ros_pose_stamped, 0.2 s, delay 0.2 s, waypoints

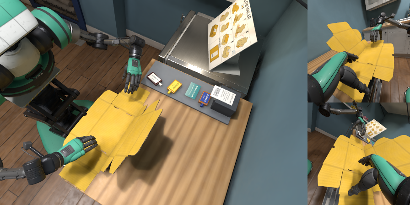R 484 -167 907, 0 23 -97, 28 93 22, 96, tips 15 -9 124, 21 101 126, 4 103 125, -12 103 122, -28 102 104. L 478 201 923, -12 -52 -84, -63 70 -34, 96, tips 15 12 123, 21 -106 124, 4 -106 125, -12 -107 122, -28 -105 102. Base. Camera 815 -237 1724, -17 45 -87, 88 46 6
right_pose: {position: {x: 0.4836, y: -0.1670, z: 0.9068}, orientation: {x: -0.142, y: -0.983, z: -0.114, w: 0.018}}
right_gripper: {position: 0.0960}
right_thumb: {thumb_x: 0.0153, thumb_y: -0.0094, thumb_z: 0.1238}
right_index: {index_x: 0.0210, index_y: 0.1012, index_z: 0.1257}
right_middle: {middle_x: 0.0038, middle_y: 0.1032, middle_z: 0.1253}
right_ring: {ring_x: -0.0123, ring_y: 0.1033, ring_z: 0.1219}
right_little: {little_x: -0.0279, little_y: 0.1019, little_z: 0.1036}
left_pose: {position: {x: 0.4778, y: 0.2011, z: 0.9234}, orientation: {x: 0.309, y: -0.909, z: 0.238, w: 0.147}}
left_gripper: {position: 0.0960}
left_thumb: {thumb_x: 0.0152, thumb_y: 0.0123, thumb_z: 0.1230}
left_index: {index_x: 0.0211, index_y: -0.1060, index_z: 0.1241}
left_middle: {middle_x: 0.0042, middle_y: -0.1060, middle_z: 0.1253}
left_ring: {ring_x: -0.0125, ring_y: -0.1070, ring_z: 0.1219}
left_little: {little_x: -0.0282, little_y: -0.1045, little_z: 0.1021}
base: {forward: 0.0000, left: 0.0000, turn_left: 0.000}

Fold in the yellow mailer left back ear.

right_pose: {position: {x: 0.5163, y: -0.1115, z: 0.8999}, orientation: {x: -0.065, y: -0.997, z: -0.040, w: 0.014}}
right_gripper: {position: 0.0881}
right_thumb: {thumb_x: 0.0153, thumb_y: 0.0006, thumb_z: 0.1258}
right_index: {index_x: 0.0210, index_y: 0.0990, index_z: 0.1267}
right_middle: {middle_x: 0.0038, middle_y: 0.0998, middle_z: 0.1253}
right_ring: {ring_x: -0.0123, ring_y: 0.1016, ring_z: 0.1211}
right_little: {little_x: -0.0281, little_y: 0.1011, little_z: 0.1045}
left_pose: {position: {x: 0.4985, y: 0.2262, z: 0.9427}, orientation: {x: 0.428, y: -0.807, z: 0.272, w: 0.301}}
left_thumb: {thumb_x: 0.0150, thumb_y: 0.0120, thumb_z: 0.1231}
left_index: {index_x: 0.0209, index_y: -0.1049, index_z: 0.1248}
left_middle: {middle_x: 0.0043, middle_y: -0.1053, middle_z: 0.1250}
left_ring: {ring_x: -0.0125, ring_y: -0.1073, ring_z: 0.1218}
left_little: {little_x: -0.0281, little_y: -0.1044, little_z: 0.1022}
base: {forward: 0.0000, left: -0.0002, turn_left: 0.000}
